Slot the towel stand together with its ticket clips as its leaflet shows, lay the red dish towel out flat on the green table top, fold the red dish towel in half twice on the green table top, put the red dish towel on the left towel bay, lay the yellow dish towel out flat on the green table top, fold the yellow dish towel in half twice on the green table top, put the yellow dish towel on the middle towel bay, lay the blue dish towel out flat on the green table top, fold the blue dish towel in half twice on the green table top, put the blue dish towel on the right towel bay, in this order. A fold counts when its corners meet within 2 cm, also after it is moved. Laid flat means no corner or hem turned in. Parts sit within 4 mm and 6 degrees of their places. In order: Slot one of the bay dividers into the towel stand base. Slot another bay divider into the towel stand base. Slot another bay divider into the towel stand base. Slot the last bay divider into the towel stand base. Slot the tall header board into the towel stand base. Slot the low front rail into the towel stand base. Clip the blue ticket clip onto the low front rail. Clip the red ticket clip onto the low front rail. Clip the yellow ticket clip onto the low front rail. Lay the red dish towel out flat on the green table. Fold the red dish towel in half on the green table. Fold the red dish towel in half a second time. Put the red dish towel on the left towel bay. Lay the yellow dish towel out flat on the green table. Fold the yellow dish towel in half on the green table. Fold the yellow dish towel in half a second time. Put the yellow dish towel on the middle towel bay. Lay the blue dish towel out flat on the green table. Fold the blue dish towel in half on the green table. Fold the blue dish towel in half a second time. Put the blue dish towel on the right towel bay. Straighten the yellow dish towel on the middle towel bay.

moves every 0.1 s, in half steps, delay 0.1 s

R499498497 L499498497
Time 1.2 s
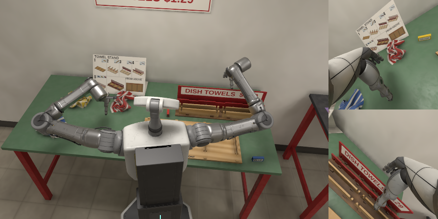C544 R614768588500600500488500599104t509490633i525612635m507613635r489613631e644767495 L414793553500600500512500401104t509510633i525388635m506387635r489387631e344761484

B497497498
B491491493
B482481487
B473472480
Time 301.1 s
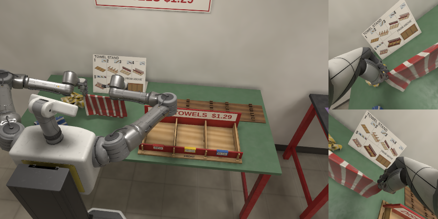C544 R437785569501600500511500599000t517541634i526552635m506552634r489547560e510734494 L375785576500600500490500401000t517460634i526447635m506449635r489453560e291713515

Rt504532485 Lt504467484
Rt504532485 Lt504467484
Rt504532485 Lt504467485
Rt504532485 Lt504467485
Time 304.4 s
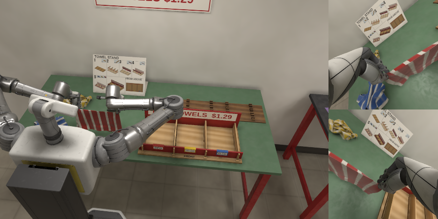C544 R434785532498599485511515598000t517541634i526552635m506552634r489547560e518733488 L370785539498599486489486402000t517460634i526447635m506449635r489453560e282709509

R496498451495500501500t504532485 L491500451493502500500t504467485
R498498467496500500500t504532485 L497498466495500501500t504467484
R499500478496500500500t504532485 L500498477497500501500t504467484
R498500480t504532485 L512502479497504501500t504467484e532436504
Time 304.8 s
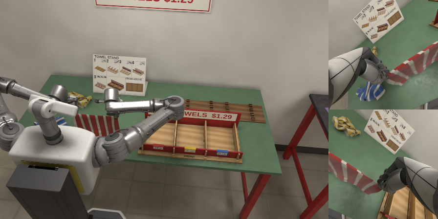C544 R433785523498598482511518598000t517541634i526552635m506552634r489547560e519733487 L369785530498598482489482402000t517460634i526447635m506449635r489453560e280708507

R498498480497498501500t504532485 L509504480t504467485e566358497
R500498479497498501500t504532485 L497496482497500501500t504467485e585322480
R500498479497500501500t504532485 L492492482t504467484e600334470
R498498483t504532485 L487492486497496501500t504467484e601368468
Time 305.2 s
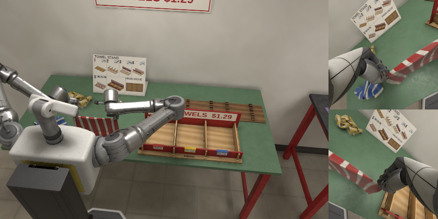C544 R433785520498598480511520597000t517541634i526552635m506552634r489547560e519733486 L370786527498598481487480403000t517460634i526447635m506449635r489453560e291684506

Rt504532485 L486496492t504467484e563428478
Rt504532485 Lt504467485
Rt504532485 L496500500499500502500t504467485
Rt504532485 Lt504467484
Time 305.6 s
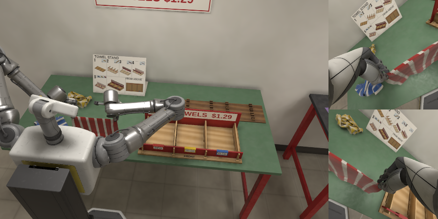C544 R433785518497598479511521597000t517541634i526552635m506552634r489547560e519733486 L369785525498598479489479403000t517460634i526447635m506449635r489453560e304667501

R500498496t504532485 Lt504467484
Rt504532485 Lt504467484
Rt504532485 Lt504467485
Rt504532485 Lt504467485
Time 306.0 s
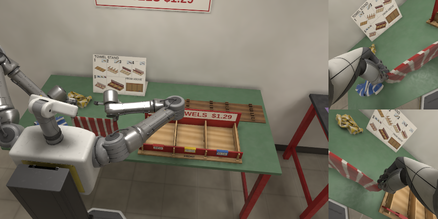C544 R433785518497598479511521597000t517541634i526552635m506552634r489547560e519733486 L369785525498598479489479403000t517460634i526447635m506449635r489453560e305666501

Rt504532485 Lt504467484
Rt504532485 Lt504467484
Rt504532485 Lt504467484
Rt504532485 Lt504467485
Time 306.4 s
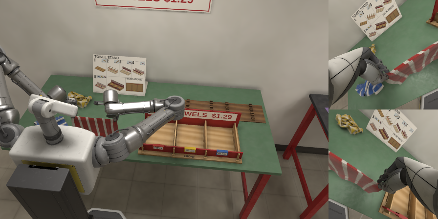C544 R433785518498598479511521597000t517541634i526552635m506552634r489547560e519733486 L369785525498598479489479403000t517460634i526447635m506449635r489453560e305666501

Rt504532485 Lt504467485
Rt504532485 Lt504467484
Rt504532485 Lt504467484
Rt504532485 Lt504467484
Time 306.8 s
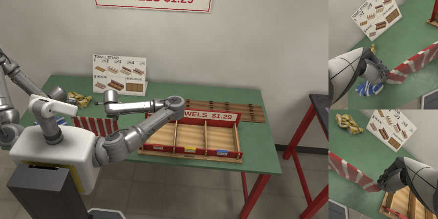C544 R433785518498598479511521597000t517541634i526552635m506552634r489547560e519733486 L369785525498598479489479403000t517460634i526447635m506449635r489453560e305666501

Rt504532485 Lt504467485
Rt504532485 Lt504467485
Rt504532485 Lt504467484
Rt504532485 Lt504467484
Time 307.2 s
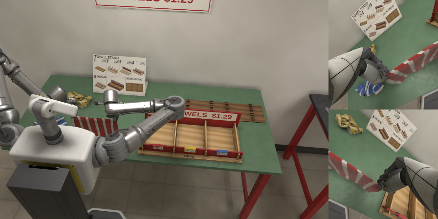C544 R433785518498598479511521597000t517541634i526552635m506552634r489547560e519733486 L369785525498598479489479403000t517460634i526447635m506449635r489453560e305666501

Rt504532485 Lt504467484
Rt504532485 Lt504467485
Rt504532485 Lt504467485
Rt504532485 Lt504467484
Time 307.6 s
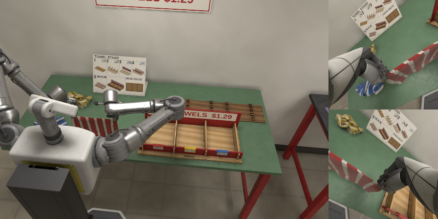C544 R433785518498598479511521597000t517541634i526552635m506552634r489547560e519733486 L369785525498598479489479403000t517460634i526447635m506449635r489453560e305666501

Rt504532485 Lt504467484
Rt504532485 Lt504467484
Rt504532485 Lt504467485
Rt504532485 Lt504467485
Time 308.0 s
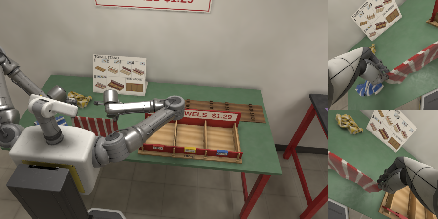C544 R433785518498598479511521597000t517541634i526552635m506552634r489547560e519733486 L369785525498598479489479403000t517460634i526447635m506449635r489453560e305666501

Rt504532485 Lt504467484
R501504503t504532485 L499506502t504467484
R500514507497500501500t504532485 L499514506t504467484e496522516
R502526513t504532485 L501524514497500501500t504467485e491538525
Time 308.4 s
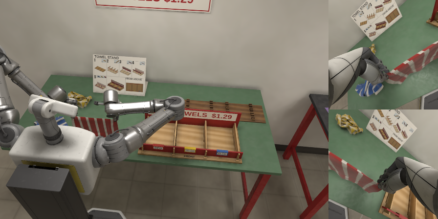C544 R433785519497598479511521597000t517541634i526552635m506552634r489547560e519733486 L369786526497598479489479403000t517460634i526447635m506449635r489453560e305667502

R502536520496500500500t504532485 L502534520t504467485e489552531
R502540524t504532485 L503540523497500501500t504467484e489558531
R501540526t504532485 L504538525t504467484e486560529
R504538525t504532485 L503536527t504467484e482564527
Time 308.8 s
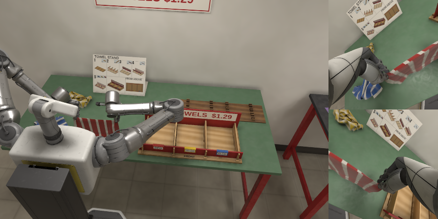C544 R433793524497597476511524596000t517541634i526552635m506552634r489547560e518737487 L369794530497597477489477403000t517460634i526447635m506449635r489453560e303676507

R505536528504500500500t504532485 L503536527503500499500t504467485e483564525
R504536530t504532485 L504536530504500498500t504467485e487564523
R504536530504500500500t504532485 L504536532505500499500t504467484e488564521
R505536531505500499500t504532485 L503536532505500499500t504467484e487566518
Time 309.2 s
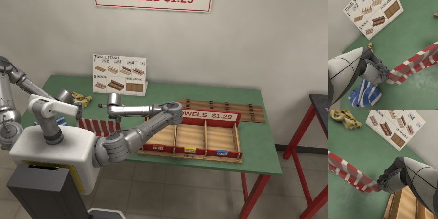C544 R434802530497597477511523597000t517541634i526552635m506552634r489547560e517742487 L370801537497598478489478403000t517460634i526447635m506449635r489453560e299689512

R504536530t504532485 L504536530t504467484e491556516
R504536530504500500500t504532485 L504536530504500498500t504467485e505544515
R505536531504500500500t504532485 L504536530505500499500t504467485
R506534529504500500500t504532485 L505536528t504467484
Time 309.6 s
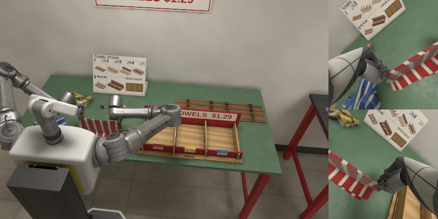C544 R434810538498598480511520597000t517541634i526552635m506552634r489547560e515747487 L371810545498598481489480403000t517460634i526447635m506449635r489453560e298700516

R504534530504500500500t504532485 L504534530504500500500t504467484
R505534531t504532485e487514506 L503534532t504467484
R504534532t504532485 L503534534501500498500t504467485
R503532534500500500500t504532485 L503534534t504467485
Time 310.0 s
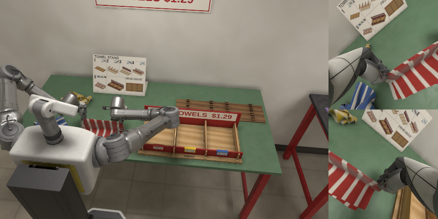C544 R435818545498598482511519598000t517541634i526552635m506552634r489547560e513751488 L372818552497598482489482402000t517460634i526447635m506449635r489453560e301707519

R503532534t504532485 L503532534500500500500t504467484
R506532533500500500500t504532485 L503532534t504467484
R506532533499500502500t504532485 L504532532498500499500t504467484e530524512
R504532532497500501500t504532485 L504532532t504467485
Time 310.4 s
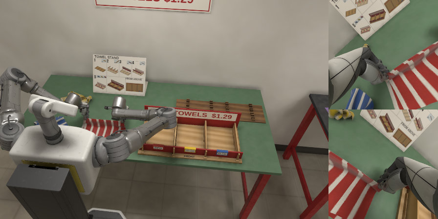C544 R436825553498598480511520597000t517541634i526552635m506552634r489547560e510755489 L372825560498598481489481402000t517460634i526447635m506449635r489453560e304713521

R504532532t504532485 L505528535497500501500t504467485
R503526534497500501500t504532485 L503526534t504467484
R504520532495500501500t504532485 L504518532496500500500t504467484
R504512532495500501500t504532485 L503514532493498500500t504467484
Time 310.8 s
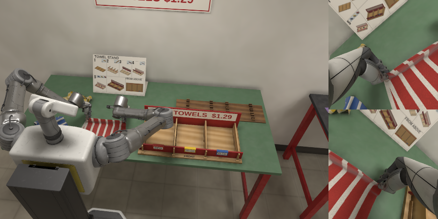C544 R437832560498597477510523597000t517541634i526552635m506552634r489547560e505757492 L373832567497598478489478403000t517460634i526447635m506449635r489453560e310717523

R505508531495500501500t504532485 L504510532493500500500t504467485
R505508531493500500500t504532485e472492521 L505506531495500501500t504467485e526520508
R504508530493500500500t504532485 L504506530494500503500t504467484e527520506
R503508527493500500500t504532485 L501510526492500502500t504467484e531518506
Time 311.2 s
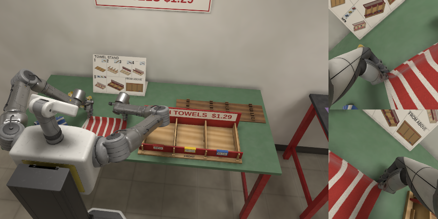C544 R438835567497596471510529595000t517541634i526552635m506552634r489547560e500757495 L374834574497596472489472405000t517460634i526447635m506449635r489453560e316719525

R503508523493500500500t504532485 L503508523493500500500t504467484e535514506
R503506515495500501500t504532485 L503506515495500501500t504467484
R500506507496500500500t504532485 L500504507496500502500t504467485
Rt504532485i494483492 Lt504467485
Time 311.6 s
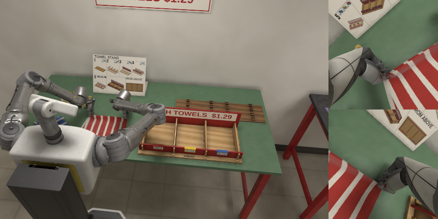C544 R438837572496594466510534594000t517541634i526552635m506552634r489547560e495757498 L375837579496594467489467406000t517460634i526447635m506449635r489453560e321722526

Rt504532485 L499500497500500500500t504467484
Rt504532485 Lt504467484
Rt504532485 Lt504467484
Rt504532485i494484493 Lt504467485i494516492
Rt503525489i496490496m499492495r500499502 Lt503474489i496510495m500509493r500501502
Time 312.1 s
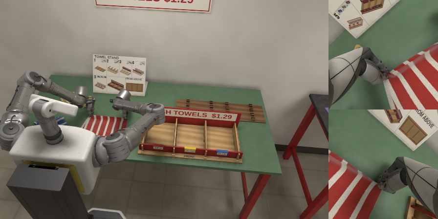C544 R438837572497594466510534593000t517541634i527552635m506552634r489547560e494757499 L375837579496594466489466406000t517460634i526447635m506449635r489453560e322722526

R501498498t500506496i500507501m500507499r500499505 Lt500493496i499496499m501494498r500502505
Rt498490499i501518501m500516500r500496508 Lt498510500i498483500m500481501r500504508
R502498501t498486500i500520501m501517500r500499507 L501498498t498514501i501482500m498480501r500503508
Rt497483501i500519498m501518501r500499506 L500498500t497516502i499482500m498482501r500501506
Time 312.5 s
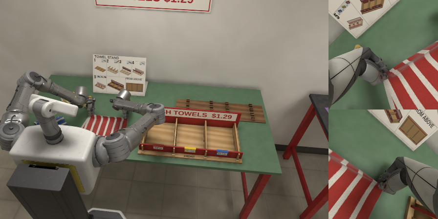C544 R438837572497594466510534593000t517542633i526554636m506555634r489546563e494757499 L375837579496594466490466406000t517458633i526443636m508444634r489455563e322722526

R499498502502500501500t499492501i500510499m500509501r500500504 L502498501t499508500i500492500m499493499r500500504
R500498504503500502500i499503499 L501496503501500498500t500502500i499498500
R502496508504500500500m500500501 L500496507505500499500i500502500m501501500
R503496511507500500500t500501500i500499500 L500496512507498500500
